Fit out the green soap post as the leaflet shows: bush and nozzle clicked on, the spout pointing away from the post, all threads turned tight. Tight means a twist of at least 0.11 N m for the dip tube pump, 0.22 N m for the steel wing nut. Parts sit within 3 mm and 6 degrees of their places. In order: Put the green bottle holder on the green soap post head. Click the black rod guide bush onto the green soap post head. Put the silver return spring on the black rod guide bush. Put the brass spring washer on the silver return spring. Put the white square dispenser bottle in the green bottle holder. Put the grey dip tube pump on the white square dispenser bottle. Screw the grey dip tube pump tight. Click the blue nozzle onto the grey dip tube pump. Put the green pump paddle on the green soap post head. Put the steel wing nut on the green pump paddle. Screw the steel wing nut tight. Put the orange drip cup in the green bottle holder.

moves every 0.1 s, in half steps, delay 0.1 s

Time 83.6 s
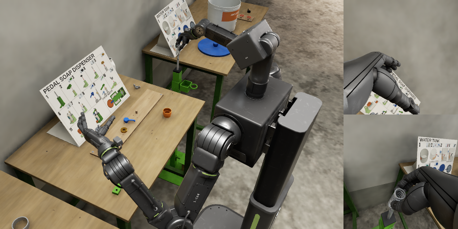C542 R514727640459590486468501595017t513523604i520552605m506553605r491536547l481535543e601699581 L442678442505484599600506496081t513510603i518411604m503411605r489410602l476412586e508747387

R497504498504500484500
R497504498506500485500
R498504499504500489500
R499500497502500492500
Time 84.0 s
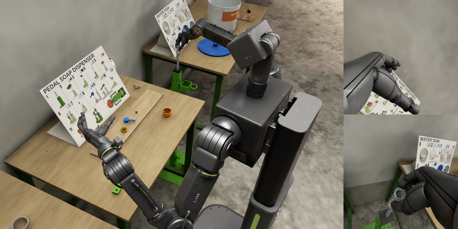C542 R514728641466593487468501595017t513523604i520552605m506553605r491536547l481535543e598698581 L442678442505484599600506496081t513510603i518411604m503411605r489410602l476412586e508747387

R501498498
R501498498501500498500
R501498498
Rt502509498m499495497r500500501
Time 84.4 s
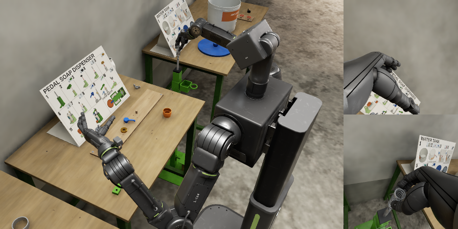C542 R514728641469595488468501595017t513523604i520552605m506553605r491536547l481535543e597698581 L442678442505484599600506496081t513510603i518411604m503411605r489410602l476412586e508747387

hold
hold
hold
R500498496
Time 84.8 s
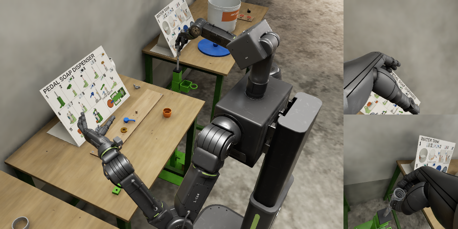C542 R514728641469595489468501595017t514523604i520552605m505553604r491536547l481535543e597698581 L442678442505484599600506496081t513510603i518411604m503411605r489410602l476412586e508747387

hold
hold
R502498497
hold
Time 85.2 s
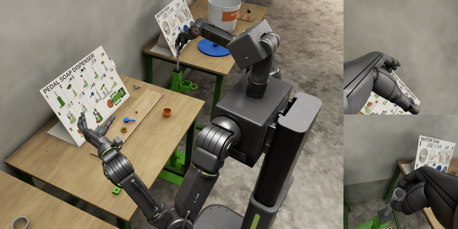C542 R514728640469595489468501595017t514523604i520552605m505552604r491536548l481535543e597698581 L442678442505484599600506496081t513510603i518411604m503411605r489410602l476412586e508747387

Rt499509498m500496499
hold
R501506498e500496500
R501522498
R501538498
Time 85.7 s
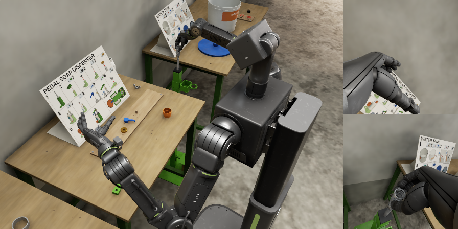C542 R514728640469594489468501595017t513523604i520552605m505553605r491536548l481535543e597698581 L442678442505484599600506496081t513510603i518411604m503411605r489410602l476412586e508747387

R503550499
R503558499
R501560498
R502562497
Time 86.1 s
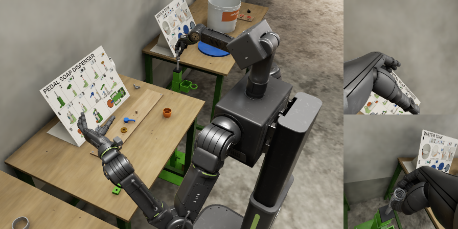C542 R514737640469595489468501595017t513523604i520552605m505553605r491536548l481535543e598700581 L442678442505484599600506496081t513510603i518411604m503411605r489410602l476412586e508747387

R502562497
R503560499
R503554499
R501542498
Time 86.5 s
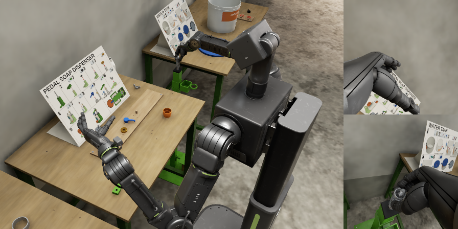C542 R514747640469594488468501595017t513523604i520552605m505553605r491536548l481535543e597704580 L442678442505484599600506496081t513510603i518411604m503411605r489410602l476412586e508747387

R501530498
R501516498
hold
hold
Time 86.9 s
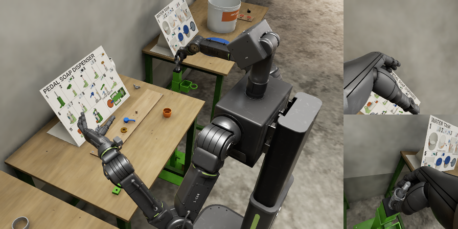C542 R514752640469594489468501595017t513523604i520552605m505553605r491536548l481535543e596706579 L442678442505484599600506496081t513510603i518411604m503411605r489410602l476412586e508747387

Rt501510498i499495499m500495498
R501502498t501511497m500494497r500500499
Rt501512496i498494498m500493497
Rt501509498i499496499m500495499
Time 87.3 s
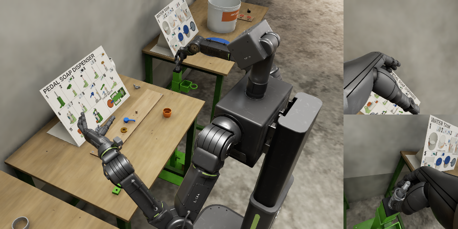C542 R514752640469594489468501595016t513523604i520551606m505553604r491536547l481535543e596706579 L442678442505484599600506496081t513510603i518411604m503411605r489410602l476412586e508747387

Rt500503500i500499500m500499500r500500501
Rt500499500i501501500m500501500
Rt500499500i500501500m500502500
Rt500498500i500502500m500502500
Rt500498500i500503500m500503500
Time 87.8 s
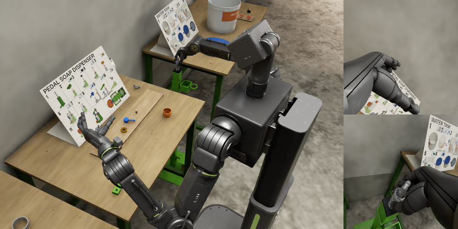C542 R514753640469595489468501595019t513522604i521553606m505554605r491536548l481535543e596706579 L442678442505484599600506496081t513510603i518411604m503411605r489410602l476412586e508747387

Rt500494500i500507500m500506500r500500501l500500501
Rt500490500i500513500m500511500r500500503
Rt500492500r500498505l500499503
Rr500499503l501498505
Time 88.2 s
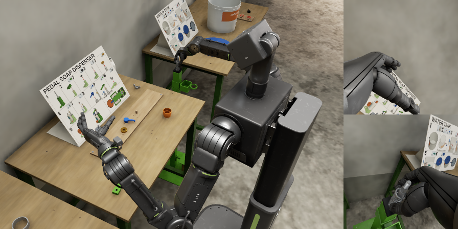C542 R514753640469595489468501595031t513516605i521560606m505561605r491536549l481535543e596706579 L442678442505484599600506496081t513510603i518411604m503411605r489410602l476412586e508747387

Rt500499500l501499503
Rr500500502
R503494499l500500501
R507478499i499500500
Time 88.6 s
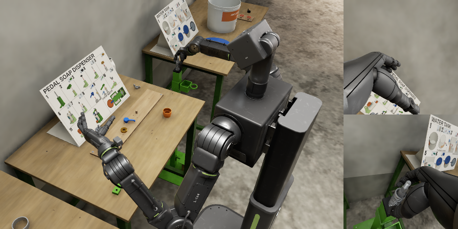C542 R514753640469595489468501595042t513512605i521567606m505567605r491534553l482534547e596706579 L442678442505484599600506496081t513510603i518411604m503411605r489410602l476412586e508747387

R514460503r500500502
R519438504l500500501
R520424504503498502500
R517424503515494506500r500499501
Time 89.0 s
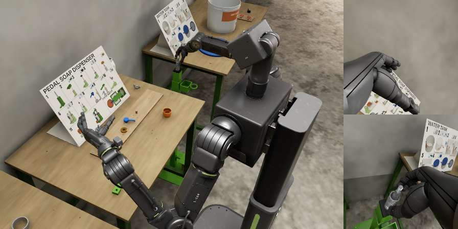C542 R516746641469594489468501595042t513512605i520567606m505567605r491534555l482534549e598704580 L442678442505484599600506496081t513510603i518411604m503411605r489410602l476412586e508747387

R513432498527490513500e548480504
R503432486537486516500l501500501e556480502
R494432469539486520500
R475440438538484519500
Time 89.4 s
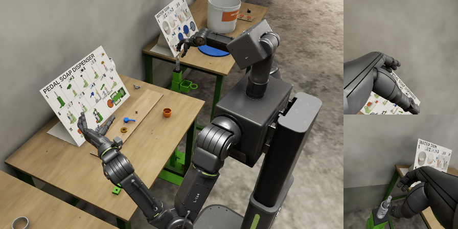C542 R517735641464593501463484592042t513512605i520567606m505567605r491533556l482534549e606701580 L442678442505484599600506496081t513510603i518411604m503411605r489410602l476412586e508747387

R458454410534480517500l500499500
R451470399528472511500
R448484400524464506500l500499500
R445492396518460501500
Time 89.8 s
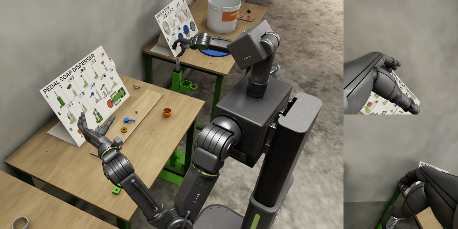C542 R510727628456588514455464582042t513512605i520567606m505567605r491533556l482533550e612700580 L442678442505484599600506496081t513510603i518411604m503411605r489410602l476412586e508747387

R440496386514462499500
R437498375512466500500
R432498371512468500500e465516501
R433500369512468500500
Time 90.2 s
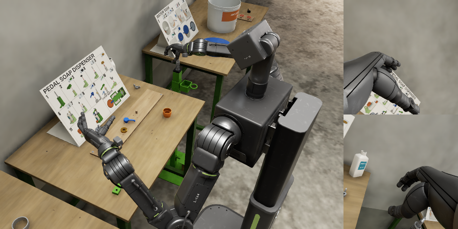C542 R500727610453587512439458568042t513512605i520567606m505567605r491533556l482533550e610702579 L442678442505484599600506496081t513510603i518411604m503411605r489410602l476412586e508747387

R432498368512468500500
R432498371510468499500
R432498371510468499500
R432500371510468499500
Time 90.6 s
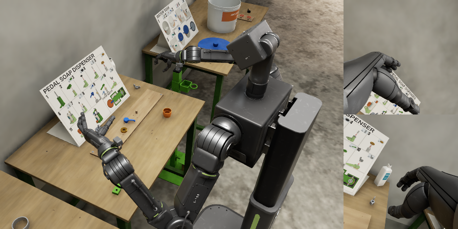C542 R488727589452587510428454553042t513512605i520567606m505567605r491533556l482533550e603706579 L442678442505484599600506496081t513510603i518411604m503411605r489410602l476412586e508747387

R433498369512468500500e426518489
R433498369512468500500e421516486
R433498369512468500500e417516481
R433500369512468500500e412514476
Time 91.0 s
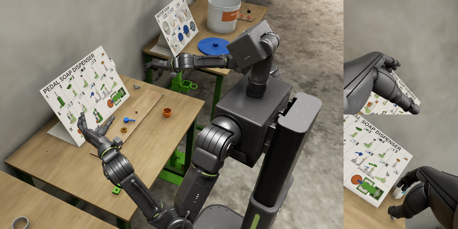C542 R477727568451587507420452536042t513512605i520567606m505567605r491533556l482533550e591709578 L442678442505484599600506496081t513510603i518411604m503411605r489410602l476412586e508747387

R432498371512470500500e410510473
R434498372512470500500
R435498374512468500500
R441498387513464501500
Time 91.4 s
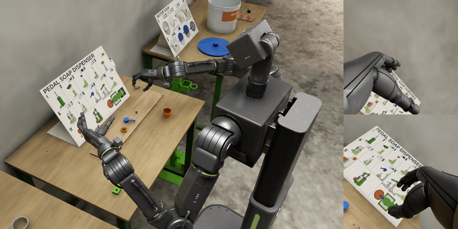C542 R466727550451587505415451521042t513512605i520567606m505567605r491533556l482533550e576711574 L441678442505484599600506496081t513510603i518411604m503411605r489410602l476412586e508747387

R450502401515460497500
R454508410513460489500
R455518413510466478500e423456471
R456534418506472469500
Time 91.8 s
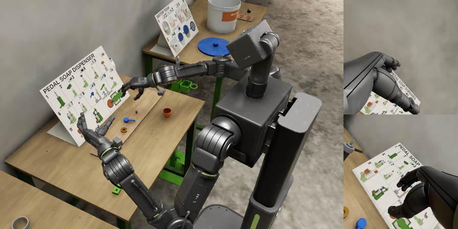C542 R456728530454589501411454496042t513512605i520567606m505567605r491533556l482533550e564710569 L441678442505484599600506496081t513510603i518411604m503411605r489410602l476412586e508747387

R459550429504478459500
R468570446505480455500
R477584462505482455500
R487584479505484457500
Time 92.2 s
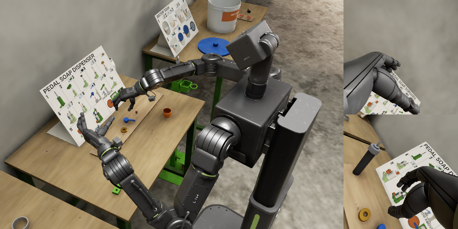C542 R450736520472596499405472484042t513512605i520567606m505567605r491533556l482533550e550703562 L441678442504484599600506496081t513510603i518411604m503411605r489410602l476412586e508747387

R493572492504486461500
R499554497503488470500
R500536500501492478500
R503520499
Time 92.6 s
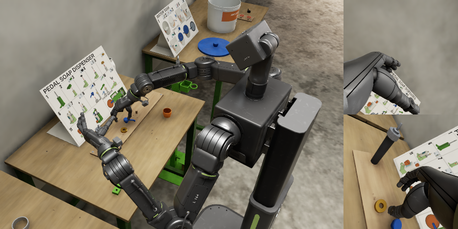C542 R448749517496600499403496475042t513512605i520567606m505567605r491533556l482533550e542703554 L441678442505484599600506496081t513510603i518411604m503411605r489410602l476412586e508747387

R503508499501498494500
hold
hold
hold
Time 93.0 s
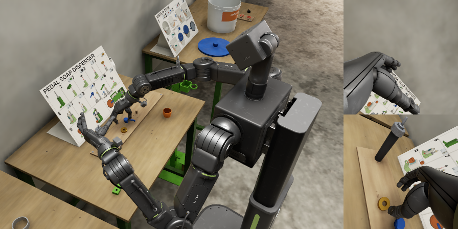C542 R448751517500600500404500474042t513512605i520567606m505567605r491533556l482533550e540703551 L441678442505484599600506496081t513510603i518411604m503411605r489410602l476412586e508747387

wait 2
R503498502
hold
R505498503
hold
R503498502
hold
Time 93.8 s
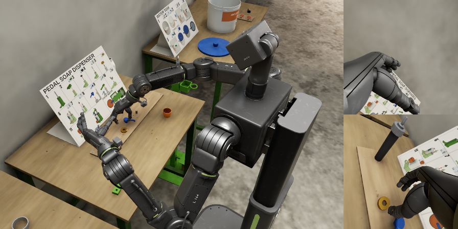C542 R449751517500600500404500474042t513512605i520567606m505567605r491533556l482533550e541703552 L441678442505484599600506496081t513510603i518411604m503411605r489410602l476412586e508747387

hold
R502518501t500499500i500501500m500501501
R503538502
R503558502m500501500
R504566500e499528486
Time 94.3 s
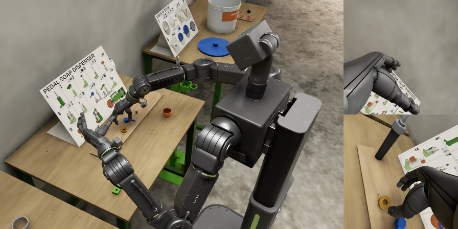C542 R449754518500600500404500474043t513512605i520567606m505568606r491533556l482533550e541704551 L441678442505484599600506496081t513510603i518411604m503411605r489410602l476412586e508747387

R504562500
R503550499
R503532502
R503516499
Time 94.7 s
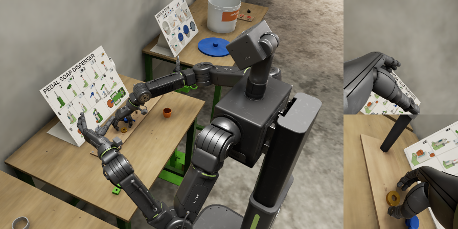C542 R449764518500600500404500474044t513511605i520568606m505568605r491533556l482533550e541708549 L441678442505484599600506496081t513510603i518411604m503411605r489410602l476412586e508747387

hold
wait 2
Rt500503500i501498500m500497500
Rt500505500i501495500m500495500
hold
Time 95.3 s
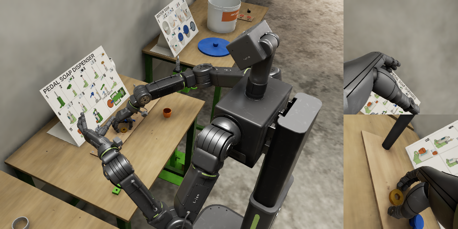C542 R449766518500600500404500474044t513511605i519568606m505567605r491533556l482533550e541710549 L441678442505484599600506496081t513510603i518411604m503411605r489410602l476412586e508747387

Rt500505500i500495500m500495500
Rt500505500i500494500m500495500
Ri500493500m500495500
Rt500505500m500495500
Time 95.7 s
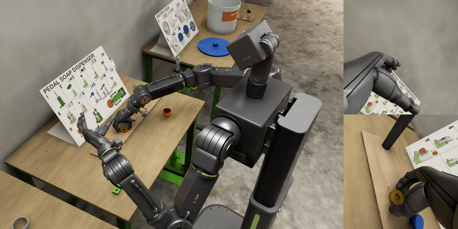C542 R449766517500600500404500474034t512516605i520564606m505561605r491533556l482533550e541709549 L441678442505484599600506496081t513510603i518411604m503411605r489410602l476412586e508747387

Rt500505500i499492499m500495500
Rt500501500i499492499m500498500
R503502502i500493500m501500500
Rt500506499i500498500m500498499
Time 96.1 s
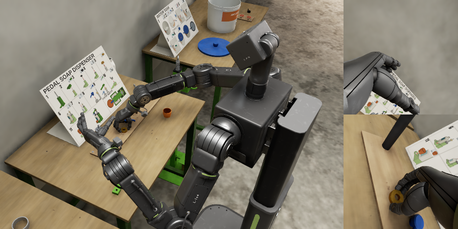C542 R449766517500600500404500474026t512518605i520557606m505557606r491533556l482533550e541709549 L441678442505484599600506496081t513510603i518411604m503411605r489410602l476412586e508747387

Rt501512497i499497498m500495498r500500498l500501499
Rt502519495i499494497m500493497l501500498
Rm500493498r500500497
R502498501t502516496l501500498
